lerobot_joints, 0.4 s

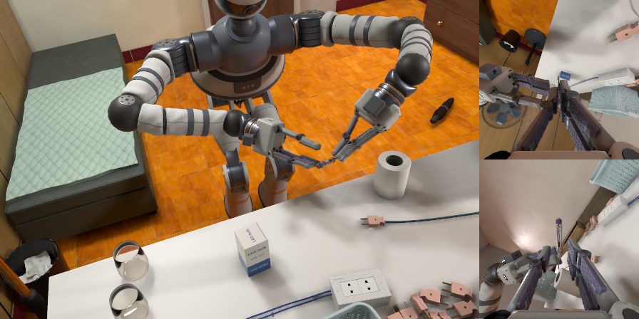R joints 129 33 71 121 159 -57 -4, 552 29 162, 82 56 4, 28 -34 -90, 30. L joints 134 45 92 81 130 58 151, 573 93 164, 22 -77 -60, 87 43 -23, 3. Torso joints 242. Camera 1192 -227 766, -74 11 -66, 24 97 -11
{"right_j1.pos": 128.7, "right_j2.pos": 33.1, "right_j3.pos": 70.6, "right_j4.pos": 121.5, "right_j5.pos": 159.3, "right_j6.pos": -56.9, "right_j7.pos": -4.2, "right_grip.pos": 25, "left_j1.pos": 133.7, "left_j2.pos": 44.9, "left_j3.pos": 91.7, "left_j4.pos": 80.8, "left_j5.pos": 130.3, "left_j6.pos": 57.9, "left_j7.pos": 151.3, "left_grip.pos": 2, "t1.pos": 241.6}

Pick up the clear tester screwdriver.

{"right_j1.pos": 128.8, "right_j2.pos": 28.6, "right_j3.pos": 71.6, "right_j4.pos": 113.3, "right_j5.pos": 160.5, "right_j6.pos": -53.1, "right_j7.pos": -2.8, "right_grip.pos": 22, "left_j1.pos": 133.7, "left_j2.pos": 44.9, "left_j3.pos": 91.7, "left_j4.pos": 80.9, "left_j5.pos": 130.3, "left_j6.pos": 57.9, "left_j7.pos": 151.3, "left_grip.pos": 0, "t1.pos": 241.6}
